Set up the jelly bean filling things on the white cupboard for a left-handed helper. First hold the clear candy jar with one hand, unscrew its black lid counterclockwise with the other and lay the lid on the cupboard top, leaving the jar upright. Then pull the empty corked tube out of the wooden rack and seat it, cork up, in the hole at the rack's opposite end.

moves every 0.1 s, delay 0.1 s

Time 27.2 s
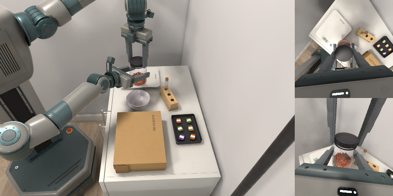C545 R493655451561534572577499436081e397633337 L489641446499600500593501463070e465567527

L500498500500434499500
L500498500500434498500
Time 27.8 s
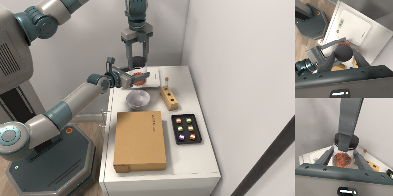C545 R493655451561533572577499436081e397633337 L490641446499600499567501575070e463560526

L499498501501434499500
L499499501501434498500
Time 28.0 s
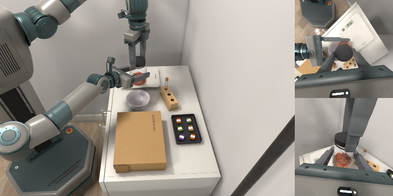C545 R493655451561533572577500436081e397633337 L490641446499600499532501595070e462558525

L499498501501434498500
L498498502501434499500
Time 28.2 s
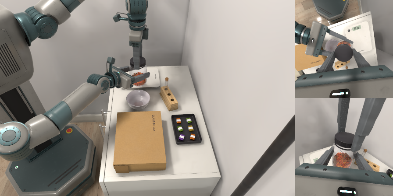C545 R493655451561533572577500436081e397633337 L490641446499600499492501600070e461554524

L498498502501433499500
L498498502501435499500
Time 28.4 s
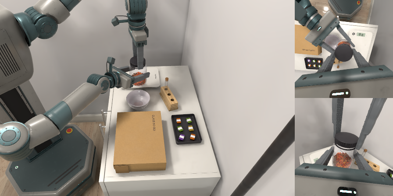C545 R493655451561534572577500436081e397633337 L490641447499600499453500588070e459550523

L498498501501445499500
L498498500500459500500
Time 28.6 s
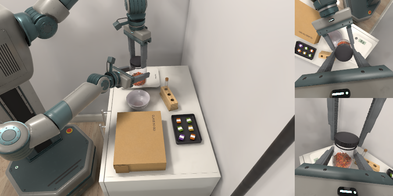C545 R493655451560534572577500436081e398632337 L490641447500600500424500565070e457544520

L498495500500476500500
L498490500500489500500
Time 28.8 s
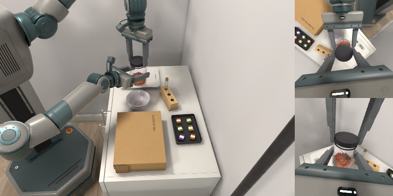C545 R493655451561534572576500436081e398633337 L489640447500600500414500550070e457542519

L498484500
L498479500
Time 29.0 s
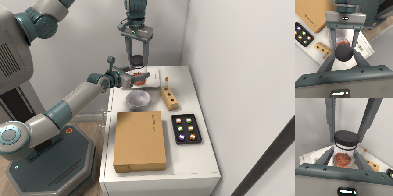C545 R493655451561534572576500436081e398633337 L489638447500600500412500548070e456541519

L499479500
L499482500
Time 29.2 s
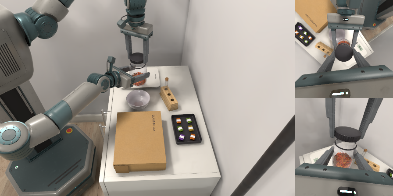C545 R493655451561534572576500436081e398633337 L490634447500600500412500548070e454540520

L498489500
hold
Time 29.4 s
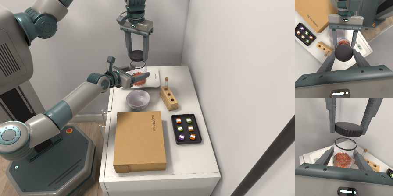C545 R493655451561534572576500436081e398633337 L490632447500600500412500548070e453539520

hold
hold
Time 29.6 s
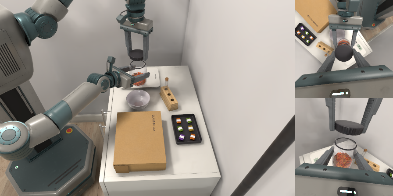C545 R493655451561534572576500436081e398633337 L489632447500600500412500548070e453539520

L503499504
L508499510500501500500
L517500520499503500500
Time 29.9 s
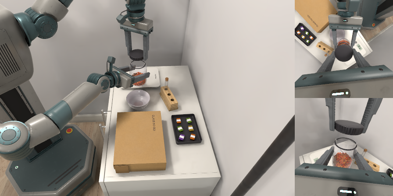C545 R493655451561534572576500436081e398632337 L490632448500600500412500548070e453540521

L525501529500505500500
L532507537500507499500
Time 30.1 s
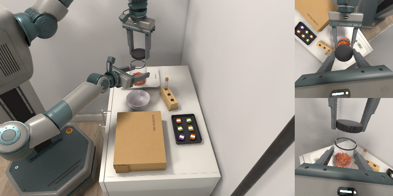C545 R493655451561534572576500436081e398632337 L494632451500600499413500550070e453543525

L536514541501509499500
L537524541501510499500
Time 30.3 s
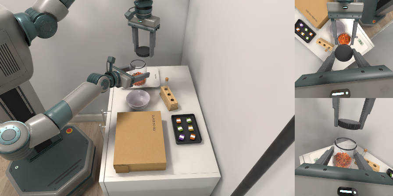C545 R493655451561535572576500436081e398632337 L500634458500600499415500553070e453548529

L536532540501511499500
L535538539501512499500
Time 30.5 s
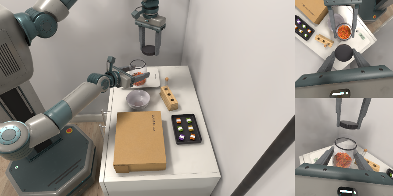C545 R493655451561535572576500436081e398632337 L507638465500600499419500559070e455555532

L534541538501512499500
L534542538501512499500
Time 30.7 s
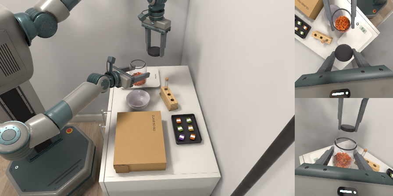C545 R493655451561535572576500436081e398632337 L513645472500600499424501565070e456561534

L533543538501512499500
L531544535501512499500
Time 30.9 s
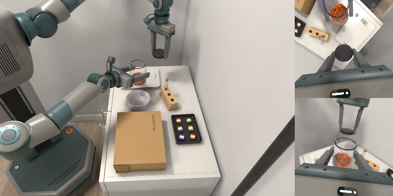C545 R493655451561535572576500436081e398633337 L519653478499600499429500570070e458568535

L528547532501510499500
L521550525501508499500
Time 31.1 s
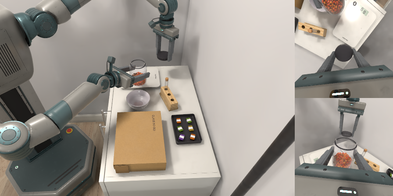C545 R493655451561535572576500436081e397633337 L525661484499600499434500575070e460574536

L514553518501505499500
L507552510
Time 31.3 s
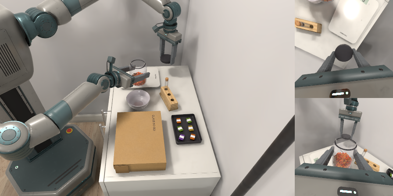C545 R493655451561535572576500436081e397633337 L529670489499600499437500578070e462581536

L503548505
L500538502500501499500
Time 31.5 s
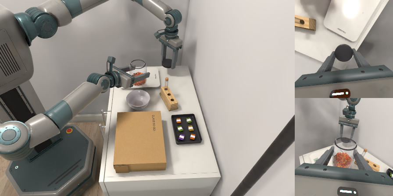C545 R493655451561535572576500436081e397633337 L530677490499600499438500579070e462585536

L498527501
L497515500
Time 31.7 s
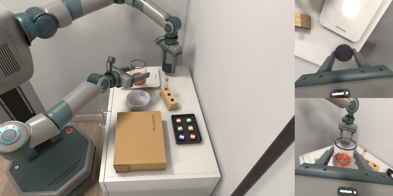C545 R493655451561535572576500436081e397633337 L531685490499600500439500579070e463592536

L498508500500500499522
hold
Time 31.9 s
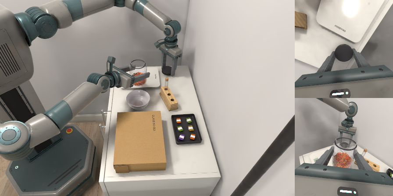C545 R493655451561534572576500436081e397633337 L531689490500600499439500579070e463597537

hold
hold
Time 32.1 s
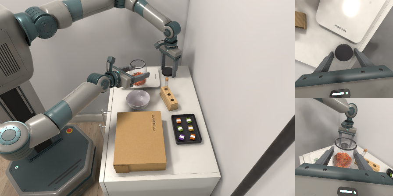C545 R493655451561534572576500436081e397633337 L531690490500600500439500579092e463597537

hold
hold
L497495501
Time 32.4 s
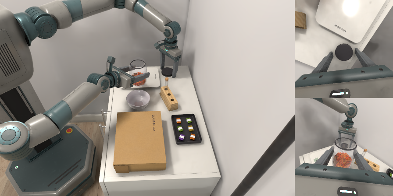C545 R493655451561534572576500436081e397633337 L531690490500600500439500579092e463597537

L497489501
L498476501
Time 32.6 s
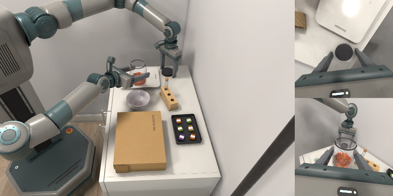C545 R493655451561534572576500436081e398633337 L531690490500600500439500579092e463595537

L498464499500501500500
L496452498500502500500
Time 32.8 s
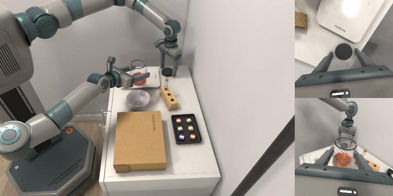C545 R493655451560534572576500436081e398633337 L531685490500600500439500579092e463589536

L493446496500502500500e495462498
L488444491500503500500e492458498
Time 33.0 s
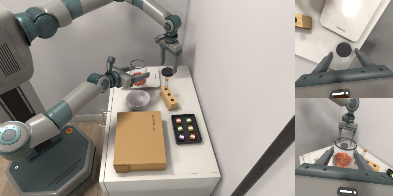C545 R493655451561534572576500436081e397633337 L530677490500600500440500580092e462582536

L482446484500503500500e492464498
L474451477500503500500
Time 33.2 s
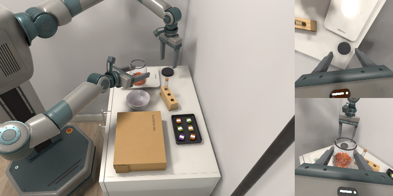C545 R493655451561534572576500436081e397632337 L529667488501600500441500581092e460574536

L470454471
L466457467500502500500
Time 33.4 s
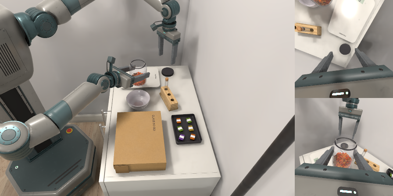C545 R493655451561534572576500436081e397632337 L524659484501600500443500582092e458569536

L465457466500502501500
L465457465500503501500
